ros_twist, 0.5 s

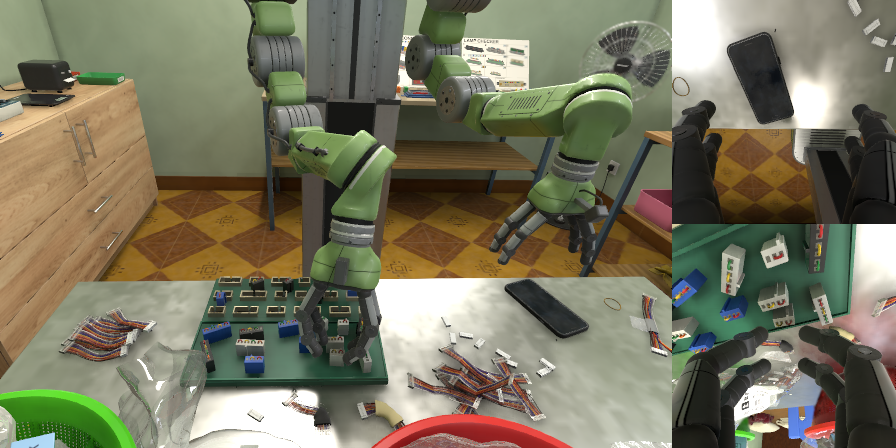R 631 -69 69, 38 -12 -92, 29 96 0, 28, tips 19 -22 147, 18 22 146, -18 22 147, -18 -22 146. L 468 302 117, 0 0 -100, 0 -100 0, 126, tips 18 74 147, 18 -74 147, -18 -74 147, -18 74 147. Base. Camera 998 -104 490, -85 6 -51, 5 100 4

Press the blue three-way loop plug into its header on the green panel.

right_twist: {linear: {x: -0.001, y: 0.001, z: -0.019}, angular: {x: 0.00, y: -0.01, z: -0.01}}
right_gripper: {position: 0.029}
right_thumb: {thumb_x: 0.000, thumb_y: 0.000, thumb_z: 0.000}
right_index: {index_x: 0.000, index_y: 0.000, index_z: 0.000}
right_middle: {middle_x: 0.000, middle_y: 0.000, middle_z: 0.000}
right_ring: {ring_x: 0.000, ring_y: 0.000, ring_z: 0.000}
left_twist: {linear: {x: 0.000, y: 0.000, z: 0.000}, angular: {x: 0.00, y: 0.00, z: 0.00}}
left_gripper: {position: 0.126}
left_thumb: {thumb_x: 0.000, thumb_y: 0.000, thumb_z: 0.000}
left_index: {index_x: 0.000, index_y: 0.000, index_z: 0.000}
left_middle: {middle_x: 0.000, middle_y: 0.000, middle_z: 0.000}
left_ring: {ring_x: 0.000, ring_y: 0.000, ring_z: 0.000}
cmd_vel: {linear: {x: 0.000, y: 0.000}, angular: {z: 0.000}}
